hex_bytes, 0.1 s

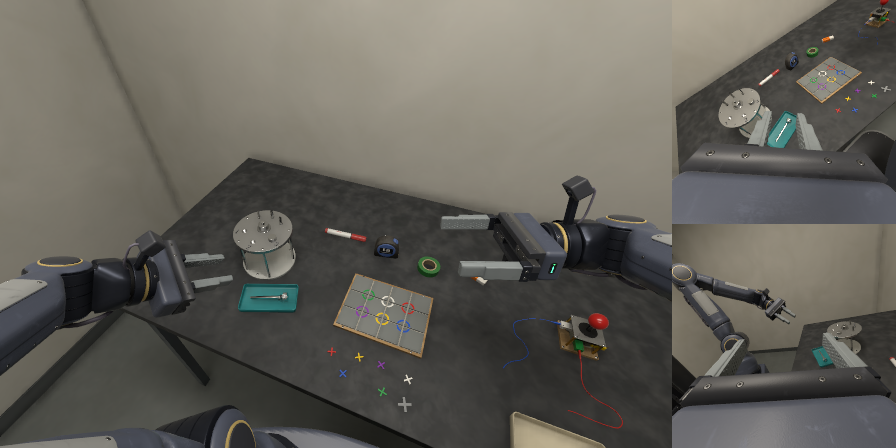R 182 340 310, -99 7 7, 9 22 97, 110. L -212 452 346, 60 56 57, 48 32 -82, 35. Camera 721, 0 69 72, 100 0 0

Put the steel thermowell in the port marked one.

8008008008008008000007F48008B27C1735847AEE
